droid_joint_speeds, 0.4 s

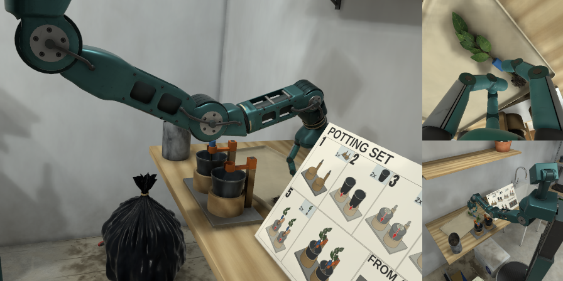R joints 22 57 50 14 -70 159, 674 -218 945, 0 0 -100, -100 2 0, 28, tips 0 17 130, 22 12 152, -22 13 153. Torso joints 651. Base. Camera -228 -717 1367, 68 66 -32, 71 -70 7

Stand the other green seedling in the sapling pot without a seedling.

[0.00, -0.05, -0.18, 0.02, 0.22, -0.05, 0.81, 0.000, 0.002, -0.006, 0.000, 0.000, 0.000, 0.000, 0.000, 0.000, 0.000, 0.000, 0.000, 0.000]
